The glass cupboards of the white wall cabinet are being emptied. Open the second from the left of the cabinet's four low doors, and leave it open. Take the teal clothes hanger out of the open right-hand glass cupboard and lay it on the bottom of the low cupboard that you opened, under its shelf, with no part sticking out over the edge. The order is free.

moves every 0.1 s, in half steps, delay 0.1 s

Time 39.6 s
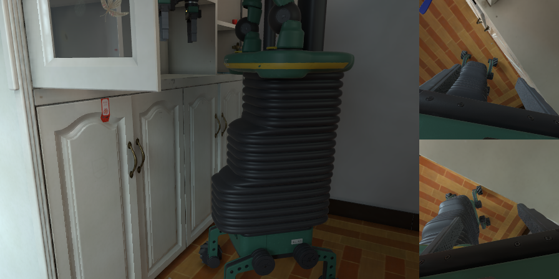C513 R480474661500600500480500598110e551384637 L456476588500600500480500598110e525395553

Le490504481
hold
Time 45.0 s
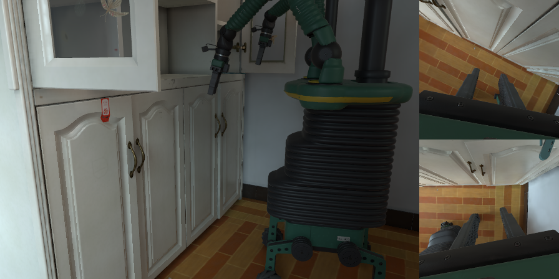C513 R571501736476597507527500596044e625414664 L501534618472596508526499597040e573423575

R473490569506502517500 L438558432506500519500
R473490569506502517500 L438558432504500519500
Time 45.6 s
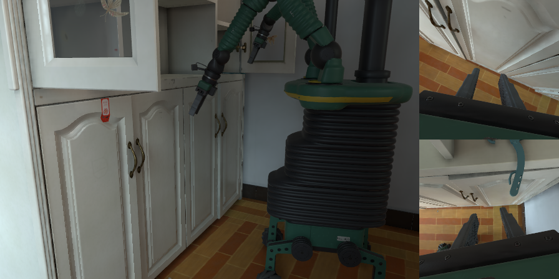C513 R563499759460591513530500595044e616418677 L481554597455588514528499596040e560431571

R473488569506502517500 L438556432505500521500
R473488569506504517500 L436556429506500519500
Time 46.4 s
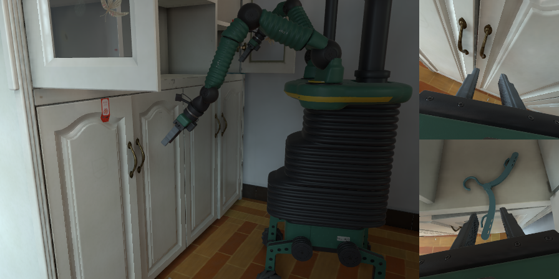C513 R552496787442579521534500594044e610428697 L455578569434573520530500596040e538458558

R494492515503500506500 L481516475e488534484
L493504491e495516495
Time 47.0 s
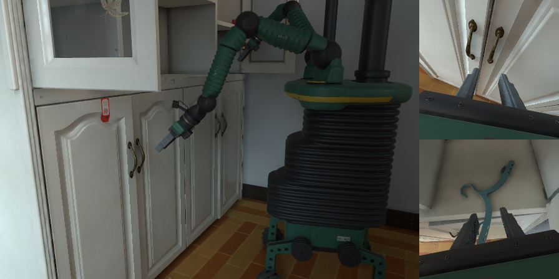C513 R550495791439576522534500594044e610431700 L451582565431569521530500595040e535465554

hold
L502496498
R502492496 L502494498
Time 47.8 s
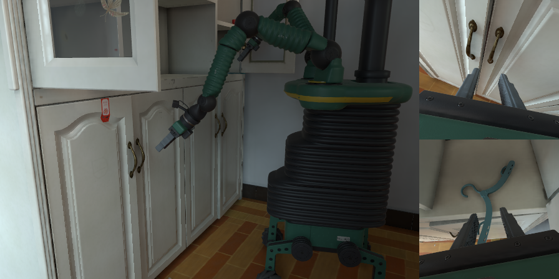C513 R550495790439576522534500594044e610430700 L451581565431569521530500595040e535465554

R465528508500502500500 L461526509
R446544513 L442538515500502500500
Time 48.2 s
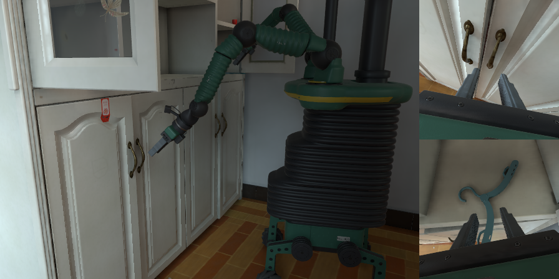C513 R542502793440577522535500594044e606434703 L442588567432570522531500595040e533473553

R465546510 L450524516
R481536506 L463514509
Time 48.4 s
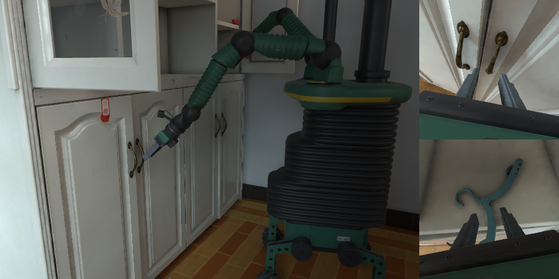C513 R537509794440577522535500594044e603438706 L435592570432570522531500595040e531481552

R494526501 L473508505
R500514498 L486502500
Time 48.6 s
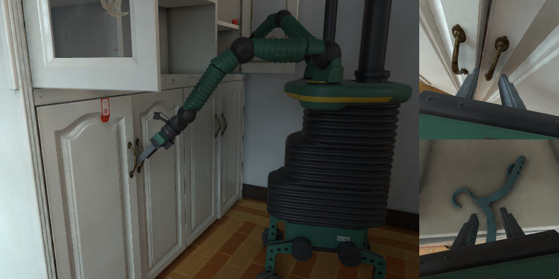C513 R535512795440577522535500594044e601441707 L432594571432570522531500595040e531487551

L496498498
hold
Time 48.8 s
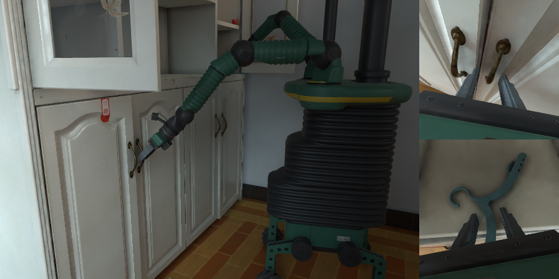C513 R535514795440577523535500594044e601442708 L430594571432570522531500595040e531490549

hold
R502496498500500500460 L502496500500500500460
R502496498500500500460
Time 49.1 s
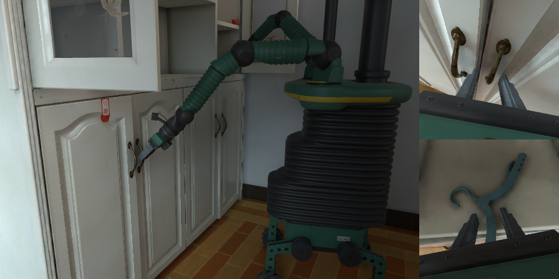C513 R535514795440577523535500594044e601442708 L430594571432570522531500595039e531490550

R502496498500500500463
hold
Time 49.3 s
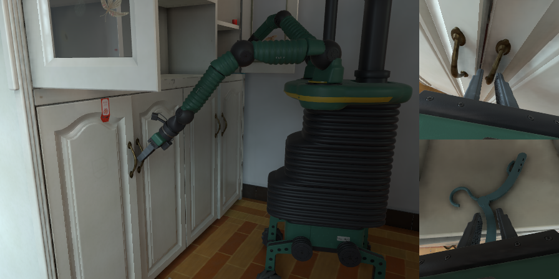C513 R535514795440577523535500594023e601442708 L430594571432570522531500595018e531490550

hold
hold
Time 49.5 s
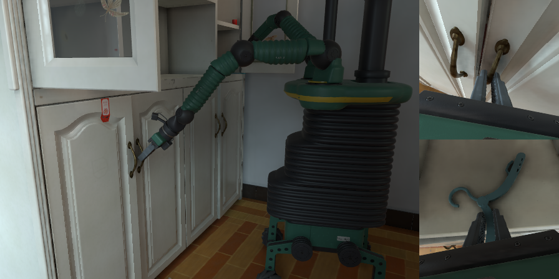C513 R535514795440577523535500594018e601442708 L430594571432570522531500595012e531490550

R502486496
R505468495500500502500
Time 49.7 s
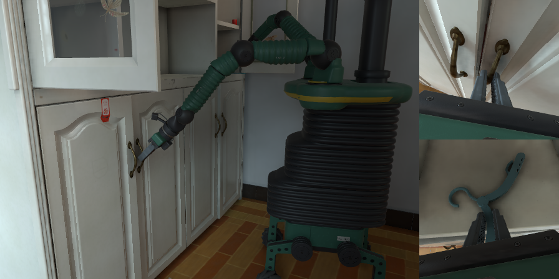C513 R535514795440577523535500594017e601442708 L430594571432570522531500595012e531490550

R509456493
R517454490
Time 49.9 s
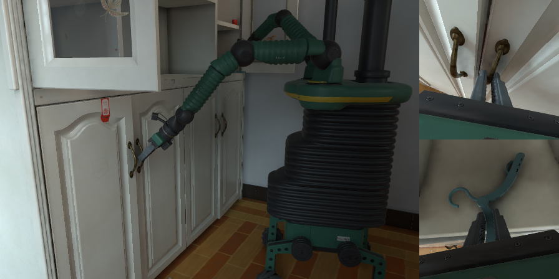C513 R535510795440576522535500594017e601441707 L430594571432570522531500595012e531490550

R515464490
hold
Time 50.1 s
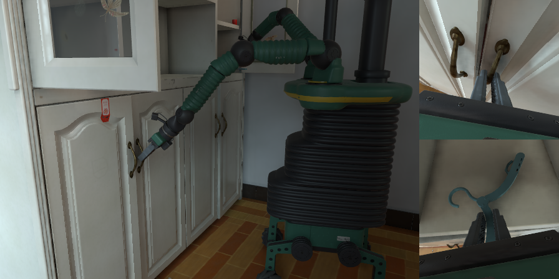C513 R537505794440576523535500594017e603438705 L430594571432570522531500595012e531490550

R502494496
hold
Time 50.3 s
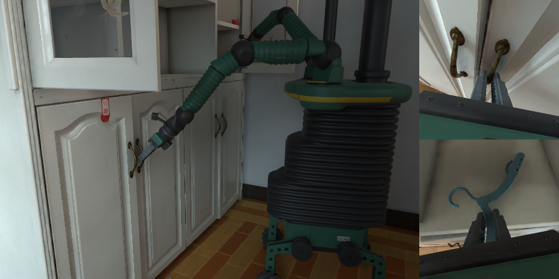C513 R537505794440576522535500594017e603438705 L430594571432570522531500595012e531490550

hold
R518492488 L517498492500496500500
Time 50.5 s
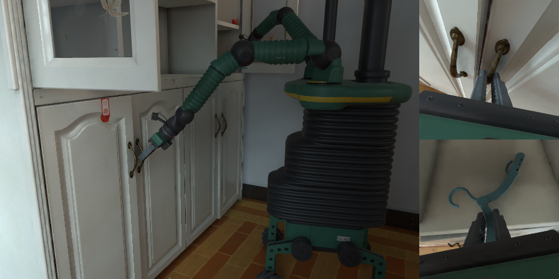C513 R538505794440576522535500594017e603438705 L430594571432570522531500595012e531490549

R535492480 L534498486500490500500
R554490471 L551500480500484500500
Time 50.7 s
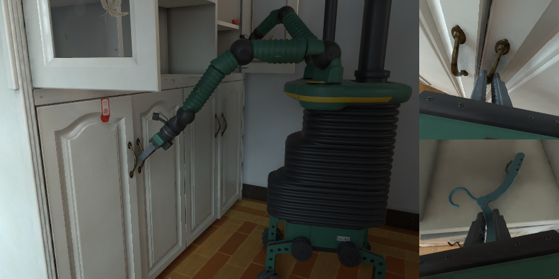C513 R539505793440576523535500594017e604437704 L432594571431569521529500596012e531488551

R569488462 L561500479500482498500
R576486455498500498500 L573500479500478496500
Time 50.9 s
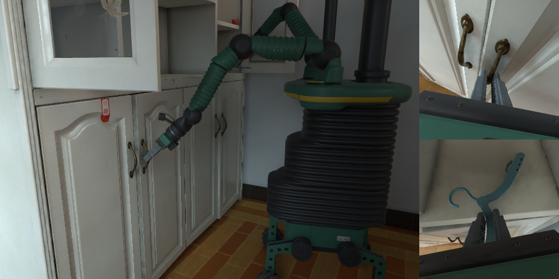C513 R546504790439576523536500593017e607433702 L437594568429568516522500598011e531484558

R579486451 L585500478500474496500
R577488445497502496500 L597500482500470496500
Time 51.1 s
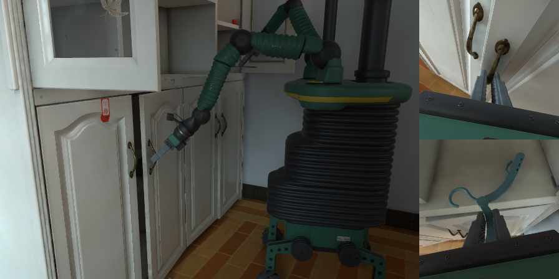C513 R555503784440576523536500593017e613426695 L448594565427568508510500599011e532477569

R572488439493504491500 L603500485500468496500
R563486429492508487500 L604500491500468496500
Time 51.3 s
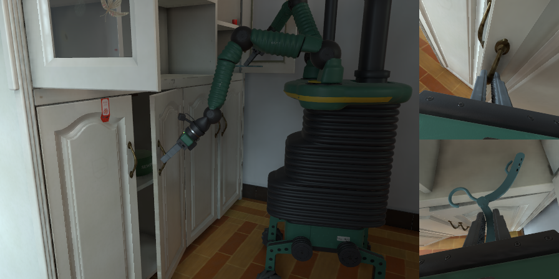C513 R561503779441577523537500593017e615424692 L456594564427568501501500600011e533475573

R552486422488510484500 L603500497500468496500e525482572
R543486417486512482500 L604500503500468496500e529484572
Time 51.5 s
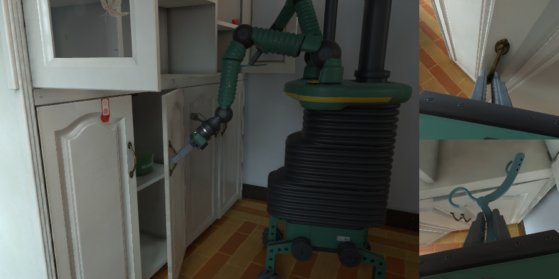C513 R567501772446581523540501592017e618420685 L467594563427568492489500599011e535473581

R535488414485514478500 L606500509500468496500e532488568
R529488413485516478500 L605500517502468496500e536490567
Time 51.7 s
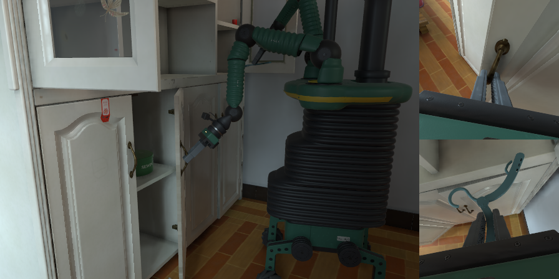C513 R571500763452585521545503589017e621417678 L478594563429568483477500597011e539472589

R525486412485518478500 L604500523502468496500e542490570
R523486412483518478500 L603500529502468496500
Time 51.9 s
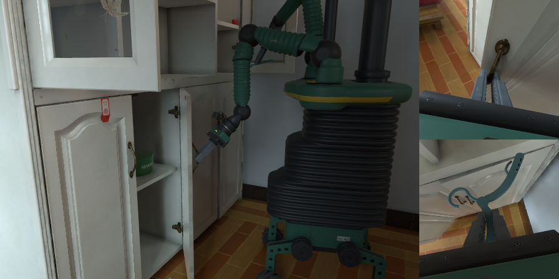C513 R574499754460590519551504586017e623415671 L489594565431568474465500594011e543471597

R523486412483516476500 L602500535502468496500
R523486412485516476500 L599500543502468496500e534486536
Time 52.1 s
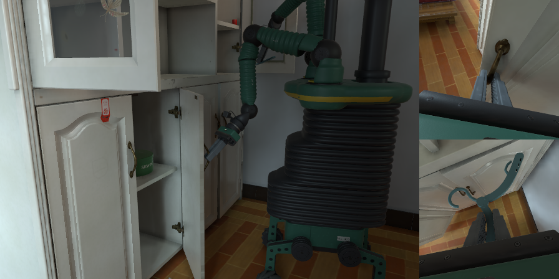C513 R576498744468593516557505582017e627413665 L500594568435568466453500588011e548471605

R525486412485516478500 L597500548502470496500e517486512
R523484410483518478500 L590500554502470498500e504490500
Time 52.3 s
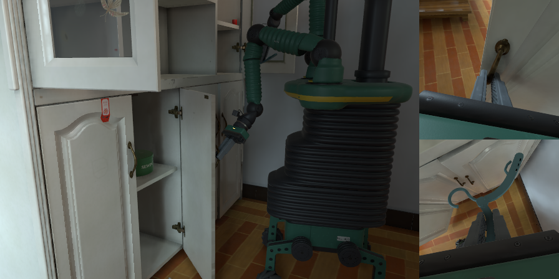C513 R579497733479597512563504578017e631413658 L513594574442568456440500580011e553469610

R523484412483518478500 L587500559504470499500e502498500
R522484418485516478500 L583500565504470499500e501504504
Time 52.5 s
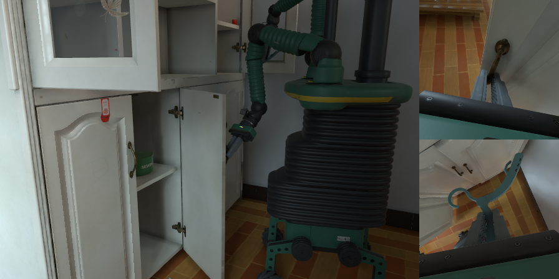C513 R580496726485599509567503574017e633413657 L520594579446568451433500574011e554469610

R521486426486514480500 L580500571504470499500e500512504
R517488442490512485500 L575500574504470499500e499518506
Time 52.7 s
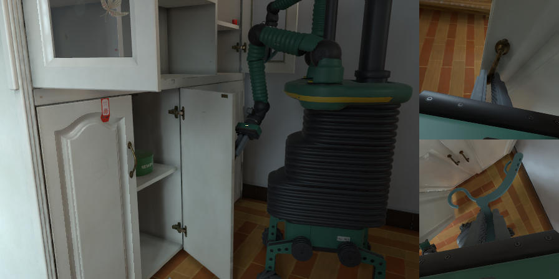C513 R583495718493600504571502570017e635413654 L529594585452568445424500565012e554470611

R511492459493508489500 L569500577504470499500e499524508
R507494477495504493500 L557500572502472498500e495530505
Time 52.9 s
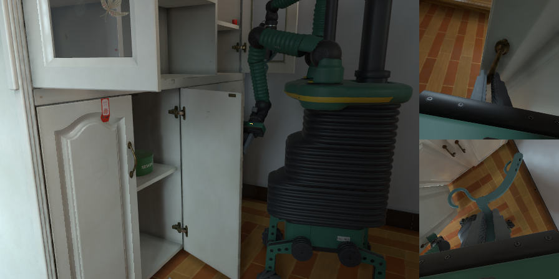C513 R584494712498600502574500567017e636413653 L537594593459568439417500556011e554472612

L547500562504478499500e492532501
L532500548504484499500
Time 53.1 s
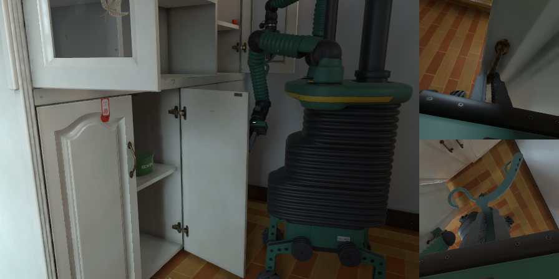C513 R584494711500600500575500567017e636413653 L543594601466568435412500547012e554476614

L522500535504488499500
L500498498500500500500
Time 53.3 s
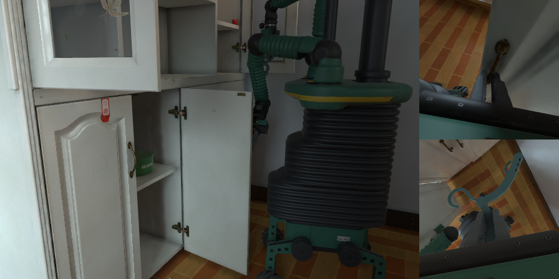C513 R584494711500600500575500567017e636413653 L546594605469568433409500542012e554479614

hold
hold
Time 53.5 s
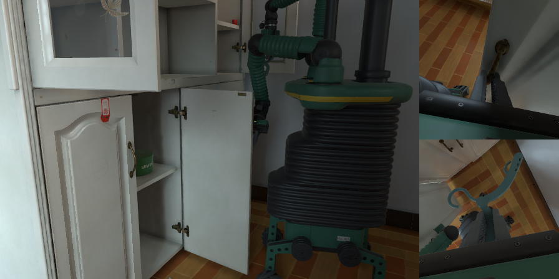C513 R584494711500600500575500567017e636413653 L545594604468568434410500543012e554478614

hold
hold
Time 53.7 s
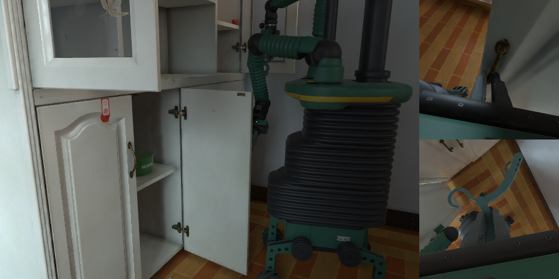C513 R584494711500600500575500566017e636413653 L545594604469568434410500543012e554478614

L502498500500500500525
hold
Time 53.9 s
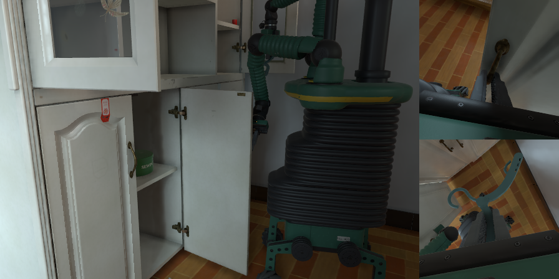C513 R584494711500600500575500567017e636413653 L545594604469568434410500543012e554479614

hold
hold
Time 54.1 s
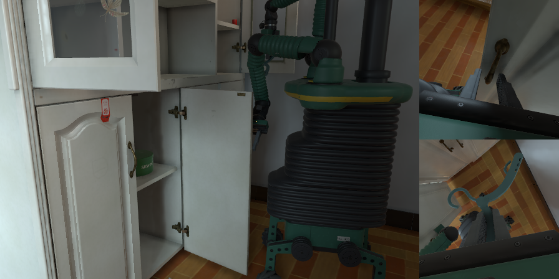C513 R584494711500600500575500567017e636413653 L545594604469568434410500543037e554479614

hold
L503486504502502498500
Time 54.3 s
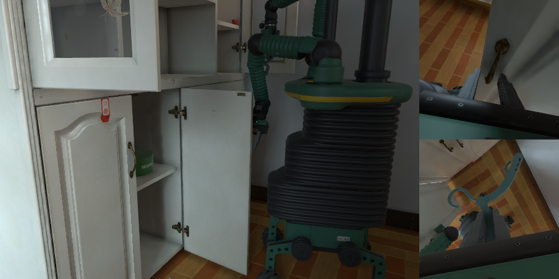C513 R584494711500600500575500567017e636413653 L545594604469568434410500543037e554479614

L506468515506506497500
L507446525511508495500
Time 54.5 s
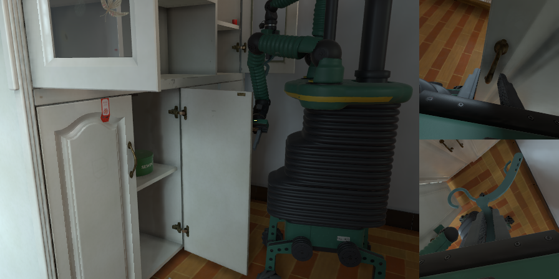C513 R584494711500600500575500567017e636413653 L546591606468570436411500545037e554475613

R502496496 L508428531511510495500
L504414531509512495500
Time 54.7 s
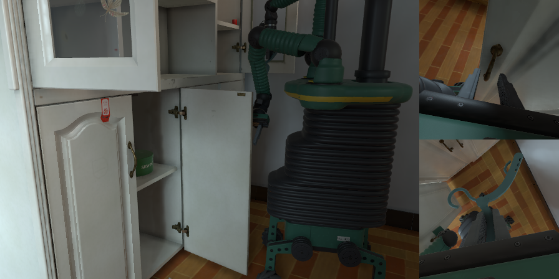C513 R584494711500600500575500567017e636413653 L546586609467572439412500547037e554472612

L498406530504512497500
L497402528502510498500
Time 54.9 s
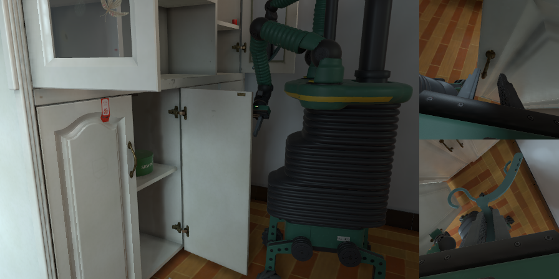C513 R584494711500600500575500566017e636413653 L546576612466575443414500552037e555463609

L495400524502510498500
L496398518500510500500
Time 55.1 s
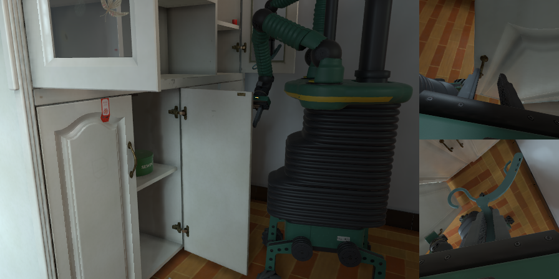C513 R584494711500600500575500567017e636413653 L546566615464576445416500555037e557455606

L496396514498510502500
L497396508496510501500
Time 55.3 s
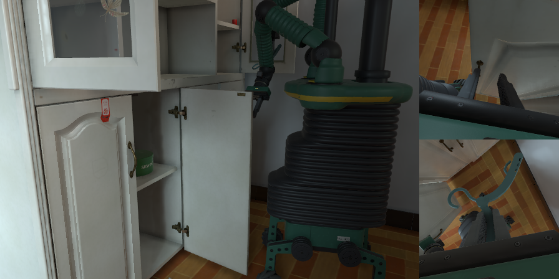C513 R584494711500600500575500567017e636413653 L545555617462576447419499558037e560447602

L498394502496512501500
L499394496496510503500
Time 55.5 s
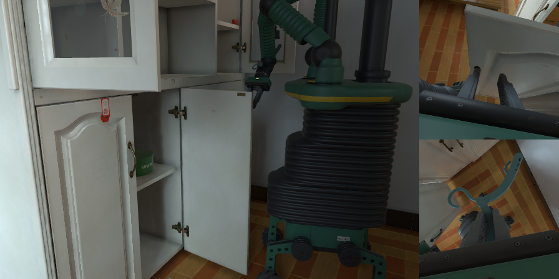C513 R584494711500600500575500567017e636413653 L545544618459575448421500562037e563441599

L499394492493510505500
L499396490493510505500
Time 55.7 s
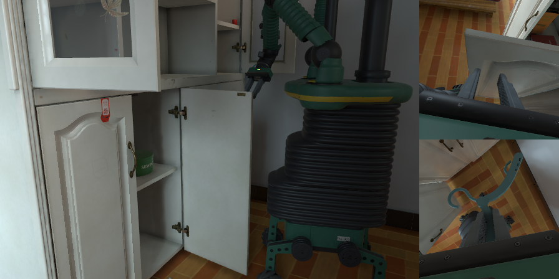C513 R584494711500600500575500567017e636413653 L545533618456574449424499565037e567434594

L499400490493510505500
L499416490493508505500
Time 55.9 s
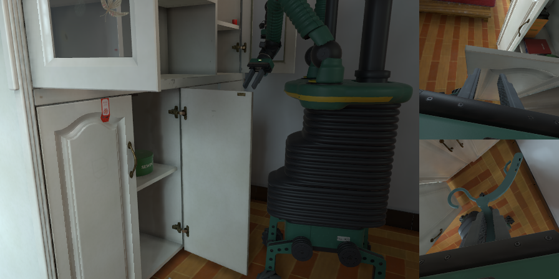C513 R584494711500600500575500567017e636413653 L545523617452572450427499568037e572428589

L501438494494506503500
L500462496
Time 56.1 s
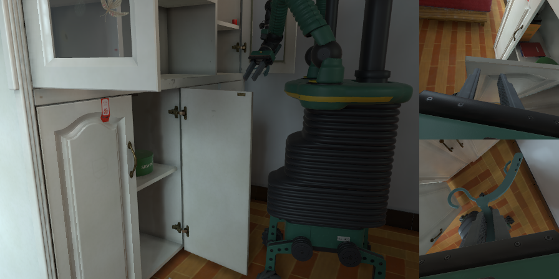C513 R584494711500600500575500567017e636413653 L545513616449570450429500571037e578423584

hold
L500494496
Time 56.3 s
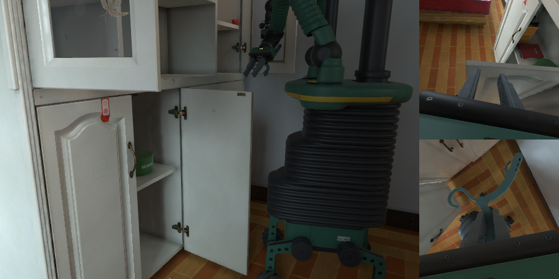C513 R584494711500600500575500567017e636413653 L545511616449570450429500571037e579423584

hold
hold
hold
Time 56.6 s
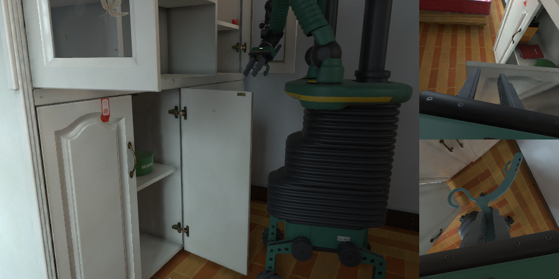C513 R584494711500600500575500567017e636413653 L545511616449570449429500571037e579423584

B500501500
B499506502
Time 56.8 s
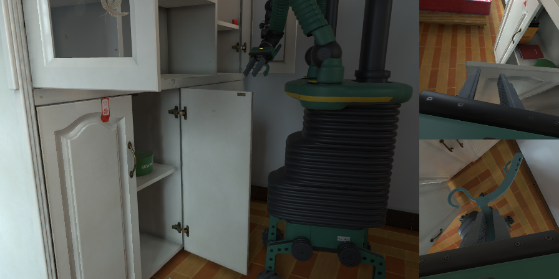C513 R584494711500600500575500567017e636413653 L545511616449570449429500571037e579423584

B499516505
B498528508
